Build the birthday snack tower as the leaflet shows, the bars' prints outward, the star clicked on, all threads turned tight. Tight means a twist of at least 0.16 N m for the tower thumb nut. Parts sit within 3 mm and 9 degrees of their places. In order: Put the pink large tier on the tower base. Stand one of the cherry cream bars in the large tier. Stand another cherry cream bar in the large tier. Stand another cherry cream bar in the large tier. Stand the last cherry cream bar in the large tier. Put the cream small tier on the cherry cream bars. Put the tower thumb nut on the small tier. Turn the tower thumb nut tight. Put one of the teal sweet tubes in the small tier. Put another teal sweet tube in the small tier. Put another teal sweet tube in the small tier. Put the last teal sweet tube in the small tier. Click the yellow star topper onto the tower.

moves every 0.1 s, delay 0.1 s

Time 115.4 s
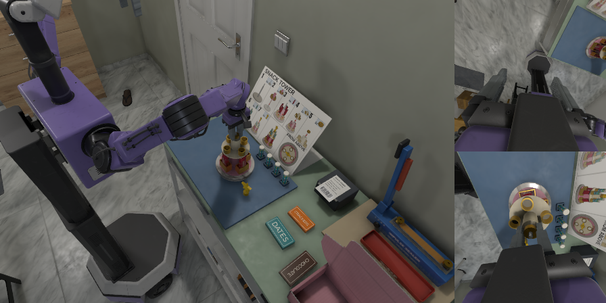C549 R505715452500600500587500549027e473624383 L405632540500600500567500426094e330612526

R500500500500577500500e480477526
R500500499499577500500
R500499499500576500500
R500499499500576500500
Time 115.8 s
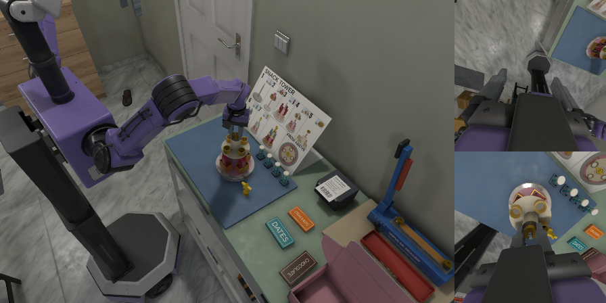C549 R505715452500600500595500469026e467617391 L405632540500600500567500426094e330612526

R499499499500576500500
R499499499500576500500e477488532
R499499500499576500500
R499499500499576500500
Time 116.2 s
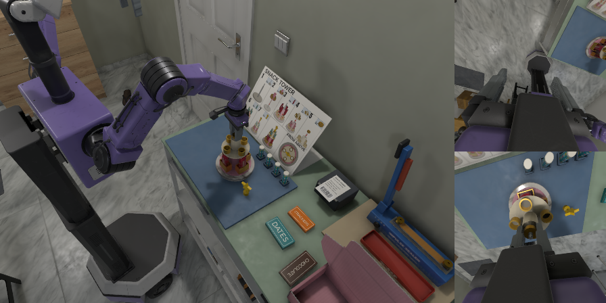C549 R505715452500600500542500409026e459611401 L405632540500600500567500426094e330612526

R499499500500577500500
R499500500500577500500
R499500500500576500500
R499500500500576500500e480502529
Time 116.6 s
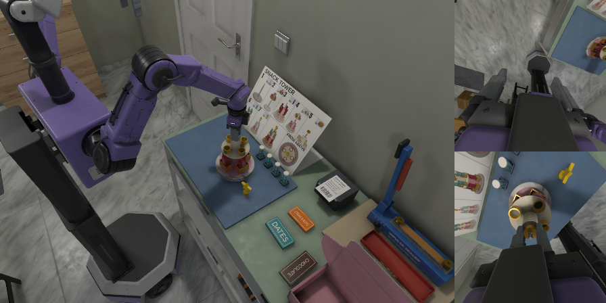C549 R505715452500600500461500408026e452610412 L405632540500600500567500426094e330612526

R499500500499576500500
R499499500499576500500
R499499500499576500500
R500500500500576500500
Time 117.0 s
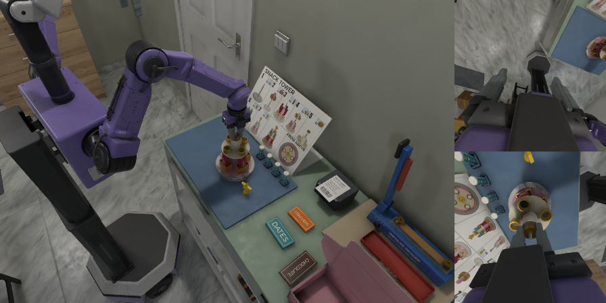C549 R505715452499600500406500466026e445610421 L405632540500600500567500426094e330612526

R500500500500576499500
R500500500500575499500
R500500500499565500500
R500499501499552500500
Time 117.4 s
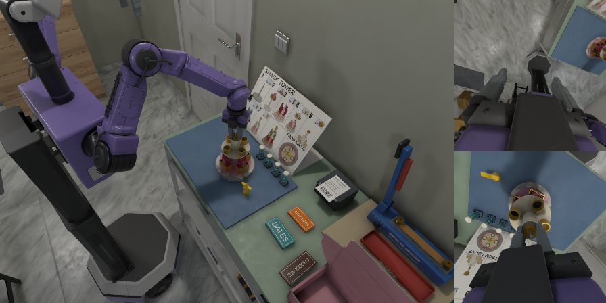C549 R505715452500600500411500545026e440613429 L405632540500600500567500426094e330612526

R500499500499533500500
R500499500500518499500
hold
hold
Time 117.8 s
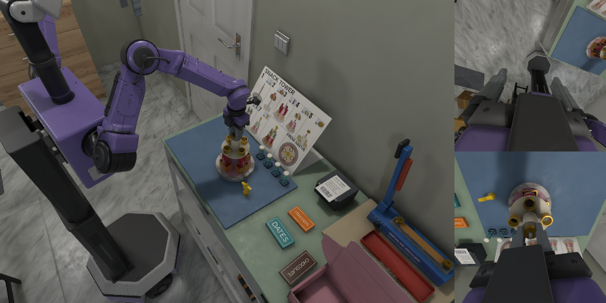C549 R505715452500600500433500575026e437615433 L405632540500600500567500426094e330612526

hold
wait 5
R500498500500500500510
hold
hold
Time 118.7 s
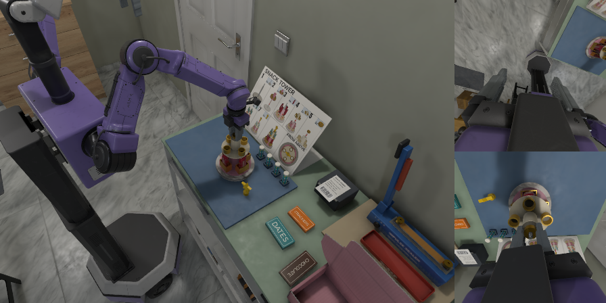C549 R505715452500600500434500575027e437615433 L405632540500600500567500426094e330612526

R500500500
R500501500500494500500
R500501500500483500500
R500500500500466500500
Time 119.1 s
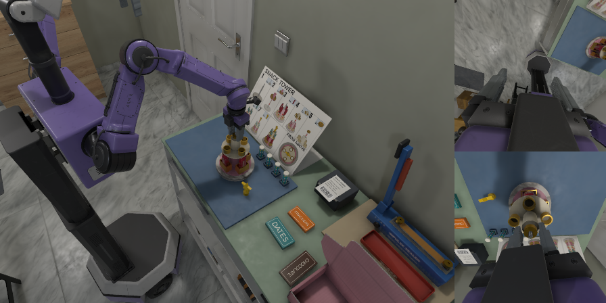C549 R505715452500600500433500575035e437615433 L405632540500600500567500426094e330612526

R500500500500449500500
R500500500500436500500
R500500500500428500500
R500499500500425500500
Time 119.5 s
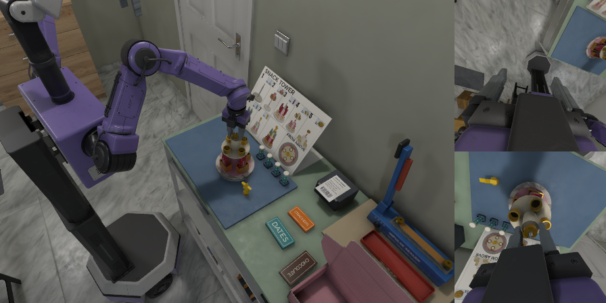C549 R505715452500600500407500538035e440613429 L405632540500600500567500426094e330612526

R500499500500424500500
R500500500500424500500
R500500500500424500500
R500500500500424500500
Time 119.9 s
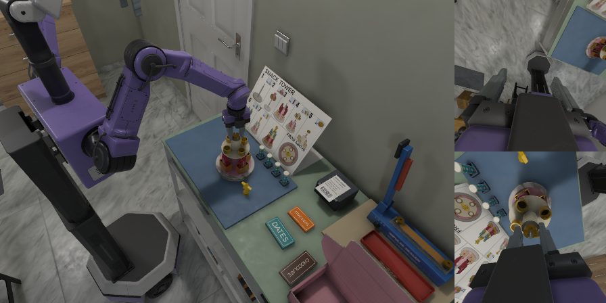C549 R505715452500600500409500459035e445610421 L405632540500600500567500426094e330612526

R500500500500424500500
R500500500500424500500e523500467
R500499500500424500500
R500499500500424500500
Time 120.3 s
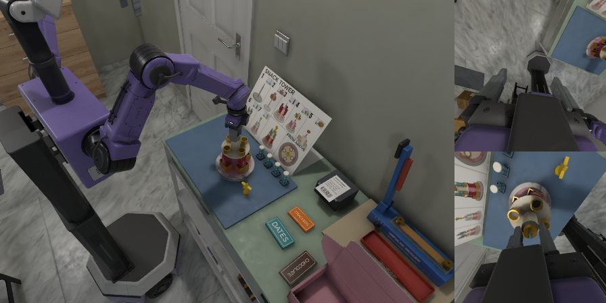C549 R505715452500600500469500405035e451610412 L405632540500600500567500426094e330612526

R500499500500424500500
R500500500500424500500
R500500500500424500500e525513466
R500500500500425500500
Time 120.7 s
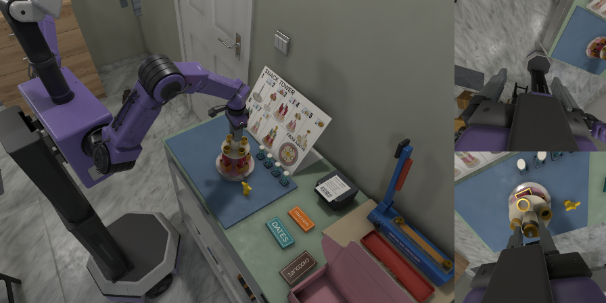C549 R505715452500600500539500408035e458611402 L405632540500600500567500426094e330612526

R501500500500425500500
R501500500500425500500
R501500500500424500500e522523471
R500500500500424500500
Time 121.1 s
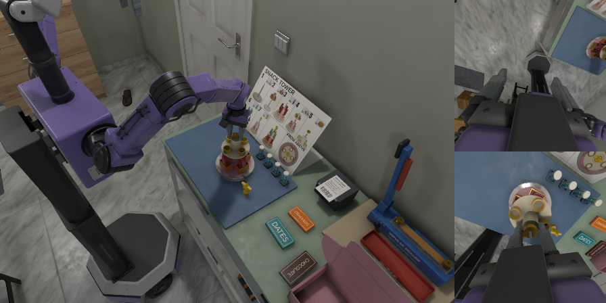C549 R505715452500600500597500476035e466616392 L405632540500600500567500426094e330612526

R500499500500424500500
R500499499500424500500
R500500500500424500500e518527477
R500500500500424500500
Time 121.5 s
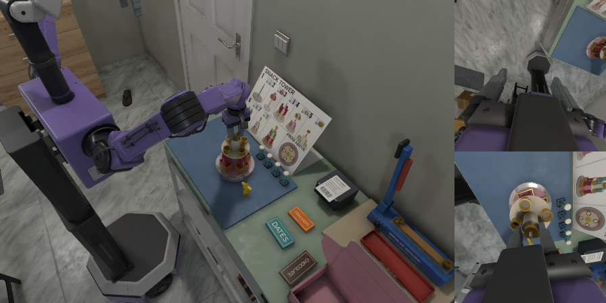C549 R505715452500600500589500546035e472624384 L405632540500600500567500426094e330612526

R501500500500425500500
R501500500501431500500
R501500499501441500500
R500500500501458500500
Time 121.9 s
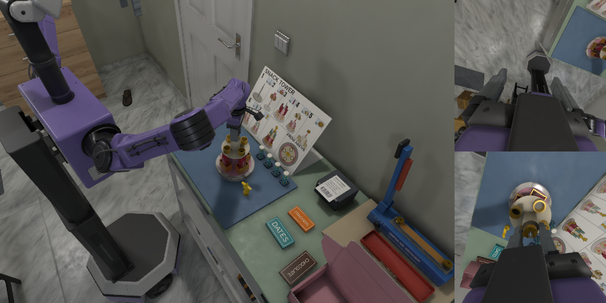C549 R505715452500600500518500598035e477632378 L405632540500600500567500426094e330612526

R500500500500475500500
hold
hold
hold
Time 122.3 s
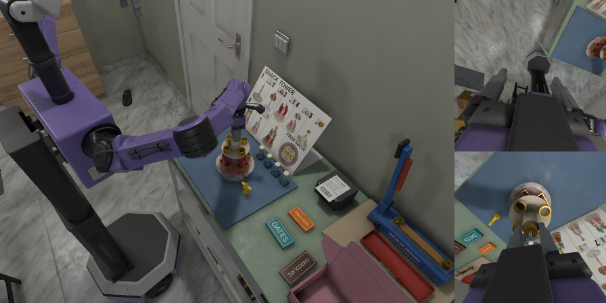C549 R505715452500600500481500598035e478635377 L405632540500600500567500426094e330612526

hold
R500500499500500500488
hold
hold
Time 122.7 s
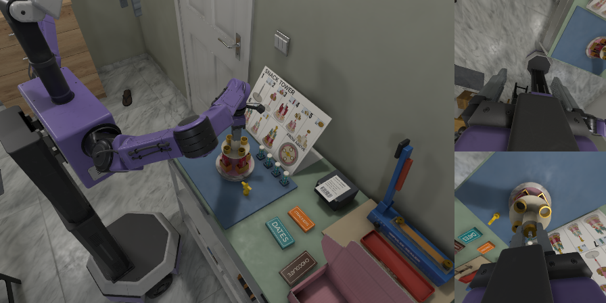C549 R505715452500600500480500598027e479635377 L405632540500600500567500426094e330612526

hold
R499500500500506500496
R499500500500517500500
R499500500500534500500e496492504
R499500500500551500500
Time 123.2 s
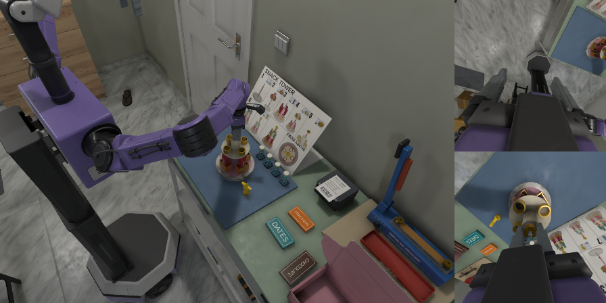C549 R505715452500600500490500599027e478634377 L405632540500600500567500426094e330612526

R499500500500564500500
R499500500500572500500
R500500500500575500500e486475517
R500500500499576500500
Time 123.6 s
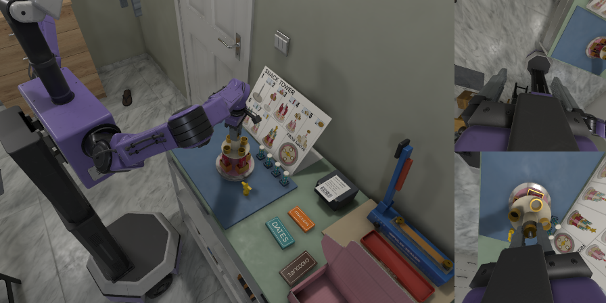C549 R505715452500600500545500589027e476629380 L405632540500600500567500426094e330612526

R500500499499576500500
R500499499500576500500e482476523
R500499499500576500500
R500499499500576500500
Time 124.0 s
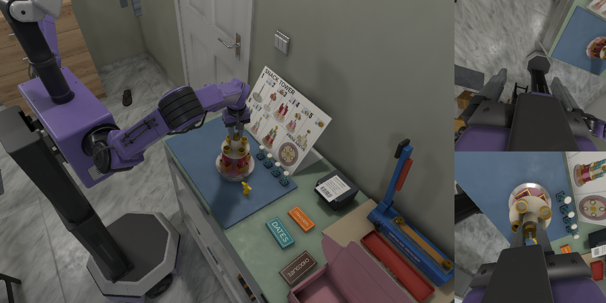C549 R505715452500600500598500518026e470621386 L405632540500600500567500426094e330612526

R500499499499577500500
R500499499499577500500e477482531
R499499499499576500500
R499499499500576500500
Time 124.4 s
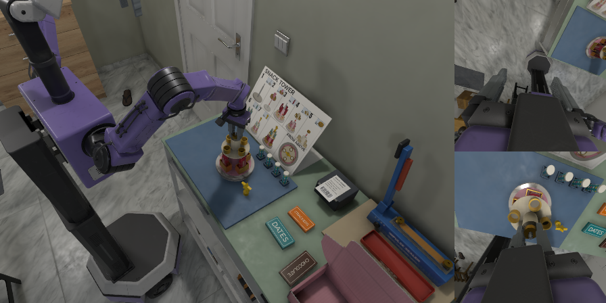C549 R505715452500600500580500440026e464614395 L405632540500600500567500426094e330612526

R499499499500576500500
R499499499500576500500
R499499499499576500500
R499499500499576500500e478496532
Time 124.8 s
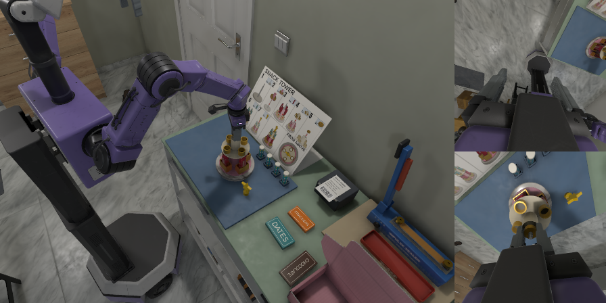C549 R506715452500600500510501401026e456611405 L405632540500600500567500426094e330612526

R499499500499576500500
R499500500500576500500
R499500500500576500500
R499500500500576500500
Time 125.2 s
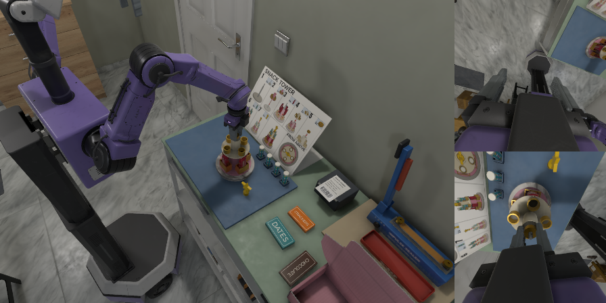C549 R505715452500600500434500425026e450610415 L405632540500600500567500426094e330612526

R499500500499576500500
R499500500499576500500
R500500500499576500500
R500500500499576499500
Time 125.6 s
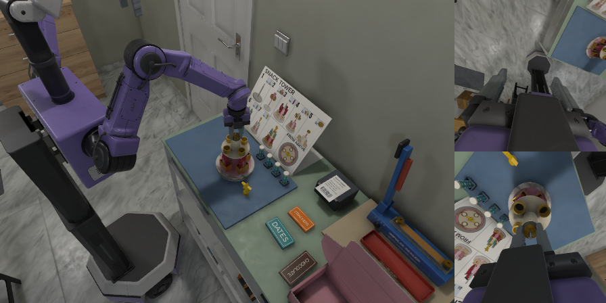C549 R505715452499600500400499497026e443611424 L405632540500600500567500426094e330612526

R500500500499570499500
R500500500500559499500
R500499500500543499500
hold
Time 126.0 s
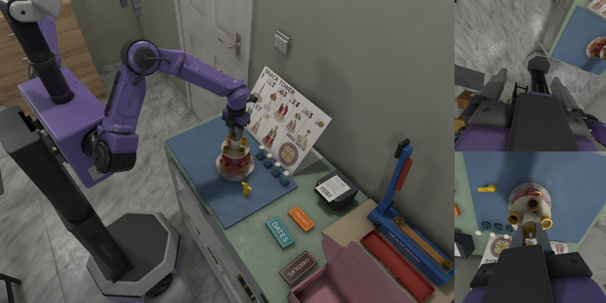C549 R505715452500600500424500565026e438614432 L405632540500600500567500426094e330612526

hold
R500499500500504500500
hold
hold
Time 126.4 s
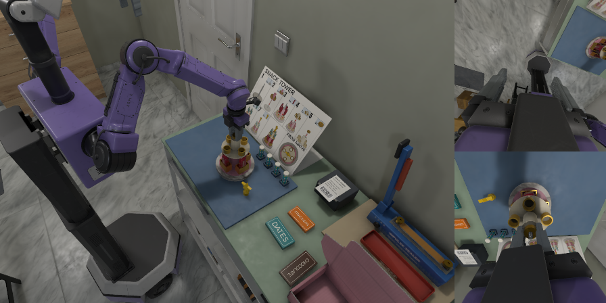C549 R505715452500600500435500576025e437615433 L405632540500600500567500426094e330612526

hold
R500499500500500500510
hold
hold
R500500500
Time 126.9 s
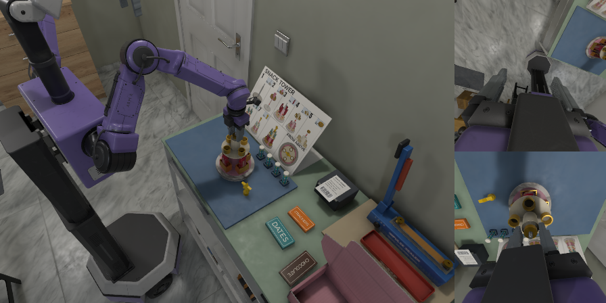C549 R505715452500600500435500576035e437615433 L405632540500600500567500426094e330612526

R500500500500494500500
R500501500500483500500
R500500500500466500500
R500500500500449500500
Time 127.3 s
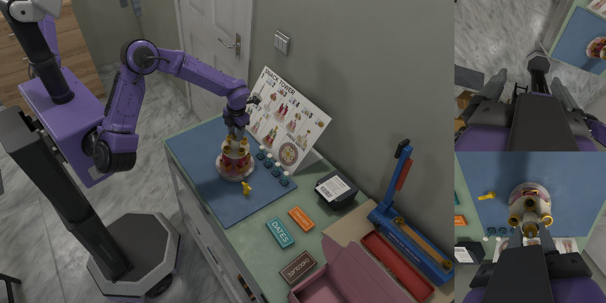C549 R505715452500600500428500569035e437615433 L405632540500600500567500426094e330612526

R500500500500436500500
R500500500500428500500
R500500500500425500500
R500500500500424500500
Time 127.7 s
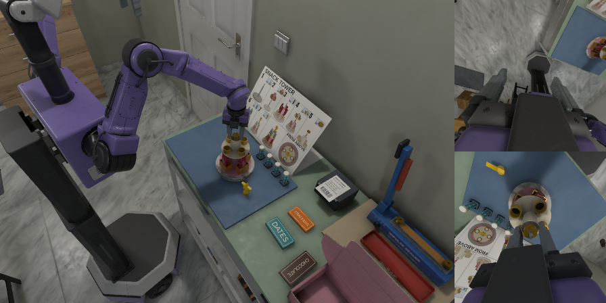C549 R505715452500600500400500509035e441612428 L405632540500600500567500426094e330612526

R500500500500424500500
R500500500500424500500
R500499500500424500500
R500499500500424500500
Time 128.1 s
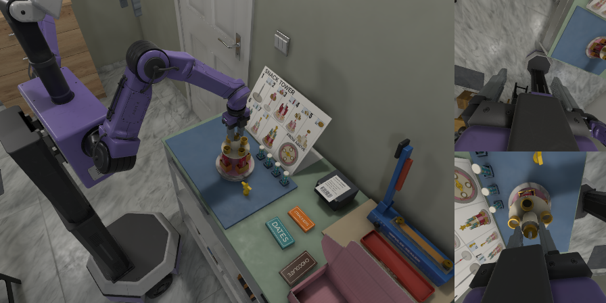C549 R505715452500600500425500433035e446610420 L405632540500600500567500426094e330612526

R500500500500424500500e523501466
R500500500500424500500
R500500500500424500500
R500499500500424500500
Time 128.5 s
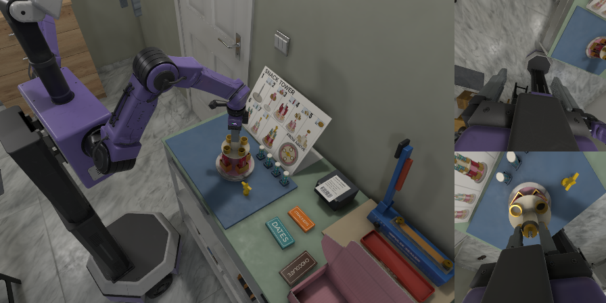C549 R505715452500600500498500400035e453610410 L405632540500600500567500426094e330612526

R500499500500425500500
R500499500500425500500
R500500500500425500500e525516467
R501500500500424500500
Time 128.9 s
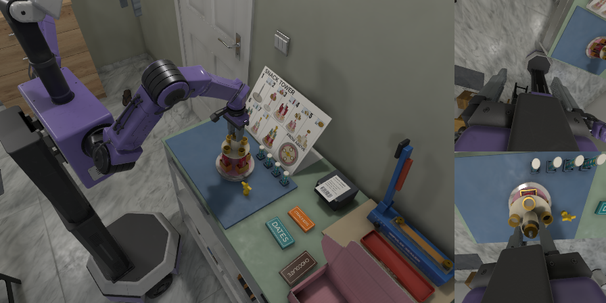C549 R505715452500600500572500430035e460612399 L405632540500600500567500426094e330612526

R501500500500424500500
R501500500500424500500
R500500500500424500500
R500500500500424500500e521525474
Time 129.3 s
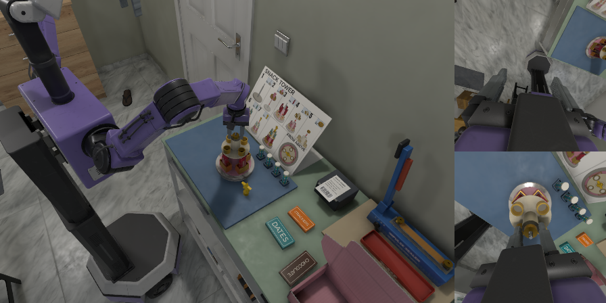C549 R505715452500600500600500506035e468618390 L405632540500600500567500426094e330612526

R500500500500424500500
R500500499500424500500
R501500499500425500500
R501500500500425500500e514526482
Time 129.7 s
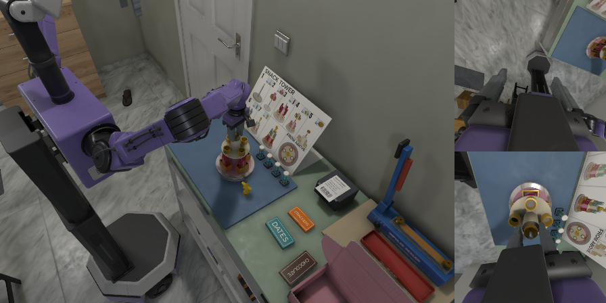C549 R505715452500600500564500577035e474626382 L405632540500600500567500426094e330612526

R500500500500431500500
R500500500501441500500
R500499500501457500500
hold
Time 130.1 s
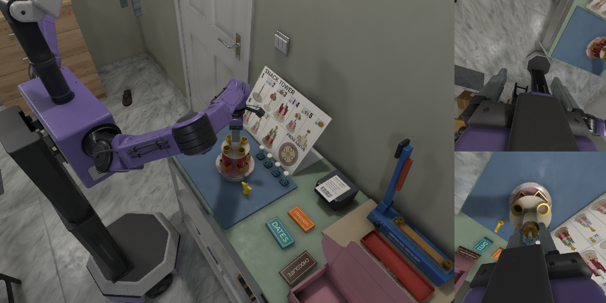C549 R505715452500600500497500600035e478633378 L405632540500600500567500426094e330612526

R500500500
R500500500500496500500
hold
hold
